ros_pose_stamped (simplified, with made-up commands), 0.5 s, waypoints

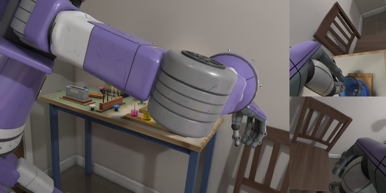R 580 -224 136, 0 0 -100, 99 10 0, 16, tips 15 32 124, 21 62 125, 4 62 125, -13 63 122. L 581 140 91, 1 -1 -100, -95 30 -1, 1, tips 15 -38 124, 21 -52 125, 4 -55 125, -13 -48 122. Base. Camera 101 -684 418, 34 90 -27, 94 -33 7
right_pose: {position: {x: 0.5805, y: -0.2241, z: 0.1363}, orientation: {x: -0.671, y: -0.742, z: 0.000, w: 0.000}}
right_gripper: {position: 0.0156}
right_thumb: {thumb_x: 0.0151, thumb_y: 0.0316, thumb_z: 0.1243}
right_index: {index_x: 0.0211, index_y: 0.0620, index_z: 0.1254}
right_middle: {middle_x: 0.0043, middle_y: 0.0623, middle_z: 0.1248}
right_ring: {ring_x: -0.0127, ring_y: 0.0627, ring_z: 0.1220}
left_pose: {position: {x: 0.5805, y: 0.1397, z: 0.0911}, orientation: {x: 0.592, y: -0.806, z: 0.008, w: 0.001}}
left_gripper: {position: 0.0009}
left_thumb: {thumb_x: 0.0151, thumb_y: -0.0377, thumb_z: 0.1242}
left_index: {index_x: 0.0213, index_y: -0.0521, index_z: 0.1251}
left_middle: {middle_x: 0.0039, middle_y: -0.0551, middle_z: 0.1251}
left_ring: {ring_x: -0.0127, ring_y: -0.0481, ring_z: 0.1217}
base: {forward: 0.0000, left: 0.0000, turn_left: 0.000}

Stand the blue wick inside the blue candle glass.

right_pose: {position: {x: 0.5805, y: -0.2240, z: 0.1363}, orientation: {x: -0.671, y: -0.742, z: 0.000, w: 0.000}}
right_gripper: {position: 0.0226}
right_thumb: {thumb_x: 0.0151, thumb_y: 0.0276, thumb_z: 0.1243}
right_index: {index_x: 0.0211, index_y: 0.0660, index_z: 0.1254}
right_middle: {middle_x: 0.0043, middle_y: 0.0653, middle_z: 0.1248}
right_ring: {ring_x: -0.0127, ring_y: 0.0657, ring_z: 0.1220}
left_pose: {position: {x: 0.5806, y: 0.1397, z: 0.0901}, orientation: {x: 0.592, y: -0.806, z: 0.007, w: 0.001}}
left_gripper: {position: 0.0055}
left_thumb: {thumb_x: 0.0150, thumb_y: -0.0351, thumb_z: 0.1243}
left_index: {index_x: 0.0214, index_y: -0.0548, index_z: 0.1252}
left_middle: {middle_x: 0.0039, middle_y: -0.0577, middle_z: 0.1251}
left_ring: {ring_x: -0.0127, ring_y: -0.0507, ring_z: 0.1217}
